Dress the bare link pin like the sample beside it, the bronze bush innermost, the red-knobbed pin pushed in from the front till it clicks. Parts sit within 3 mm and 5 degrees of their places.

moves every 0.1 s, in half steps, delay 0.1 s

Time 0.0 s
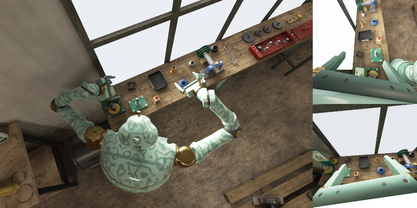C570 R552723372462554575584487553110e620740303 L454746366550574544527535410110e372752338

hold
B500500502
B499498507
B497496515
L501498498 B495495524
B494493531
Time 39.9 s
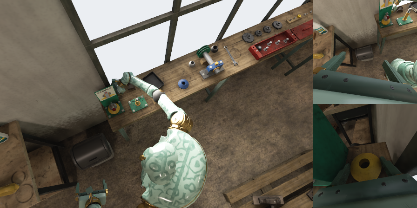C570 R426829387432556453443500582086e521787370 L432747235466575557593535510110e445752149

R585428527500492500500
R586426510500482500500
R584428487497472501500
R583430470497464501500
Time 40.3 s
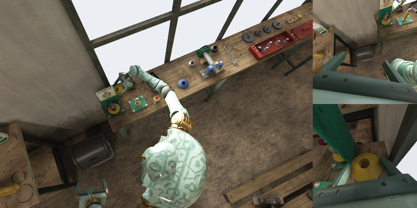C570 R442816392435557450439499579086e537784377 L433746235466574557593535510110e445752149

R584430462500460500500
R585432461500460500500
R584438458497462501500
R583450455497466501500e549472512
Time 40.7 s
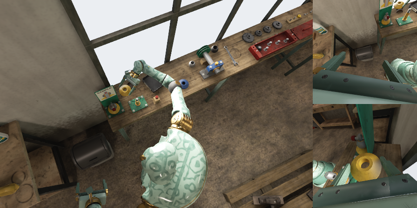C570 R459803385450557435420500561086e548776383 L433746235466574557593535510110e445752149

R582472453499476502500
R577490450
R562502454498494499500
R544506463
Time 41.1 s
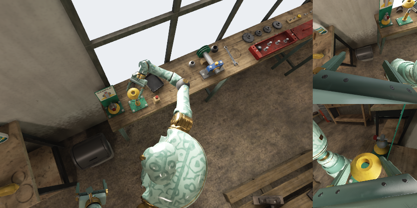C570 R475798376461557427412500547086e561771384 L433746235466574557593535510110e445752149

R521506479
hold
hold
R502496501
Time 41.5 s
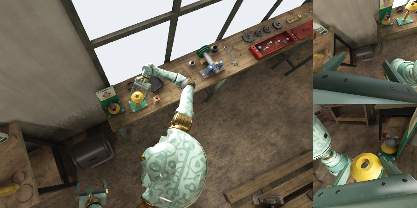C570 R481799371463557426411501545086e568769383 L433746235466574557593535510110e445752149

hold
hold
hold
R499508493498500504500
R497520488
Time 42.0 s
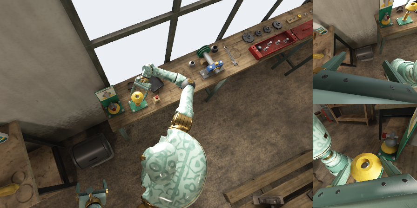C570 R481799371463557426411500545086e568769383 L433746235466574557593535510110e445752149

R496532489496500503500
R500536496
R501532498
R502524501
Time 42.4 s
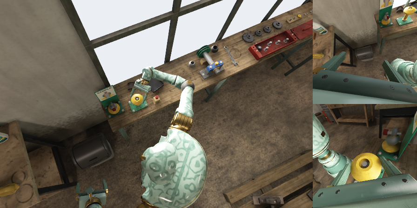C570 R480807369462555425411499545086e567773381 L433746235466575557593535510110e445752149

R501526498
R501534498
R503552499
R503564499
